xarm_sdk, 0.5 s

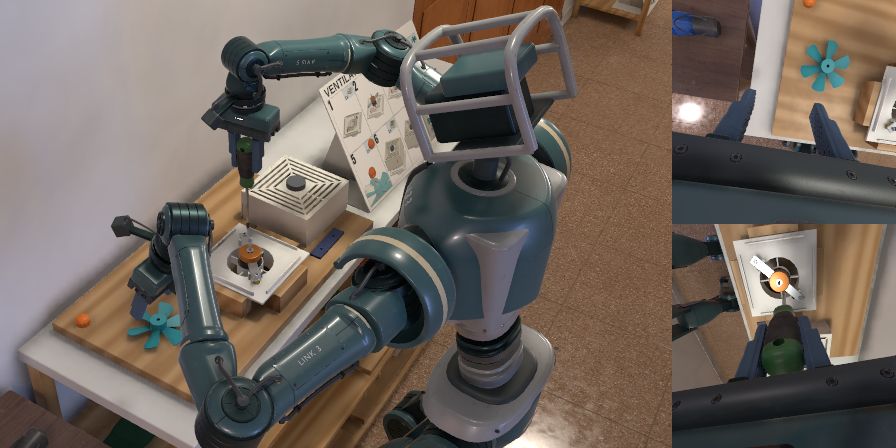R 451 68 299, 0 -1 -100, 98 21 -1, 31. L 390 375 226, 37 2 -93, 6 -100 0, 60. Base. Camera -382 1054 1220, 42 -65 -63, -81 -58 6
right.set_servo_cartesian([450.8, 67.8, 299.4, -179.6, 0.6, 101.9])
right.set_gripper_position(242)
left.set_servo_cartesian([390.1, 374.5, 226.0, 179.7, -21.9, 3.7])
left.set_gripper_position(463)
base.move(0.0, 0.0, 0.0)

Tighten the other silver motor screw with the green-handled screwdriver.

right.set_servo_cartesian([423.9, 90.2, 293.6, -178.8, 0.1, 163.4])
right.set_gripper_position(192)
left.set_servo_cartesian([390.1, 374.5, 225.6, 179.8, -21.8, 3.7])
base.move(-0.1, 0.1, 0.0)
